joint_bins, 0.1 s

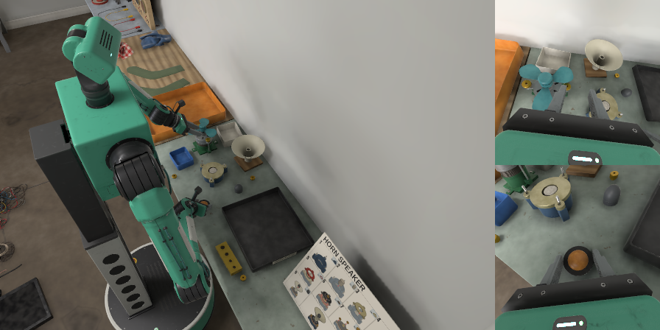R joints 5 31 -78 107 -27 -46 -121, 313 4 820, 57 45 -69, 61 -79 -1, 59. L joints 10 70 -62 133 -12 -51 -95, 423 288 996, 74 -13 -66, -12 -99 6, 44. Torso joints 853. Base. Camera 32 -954 2183, 31 59 -75, 88 -47 0

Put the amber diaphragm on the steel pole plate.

128 129 128 131 129 126 127 131 128 128 128 128 128 128 128 102 128 128 128 128
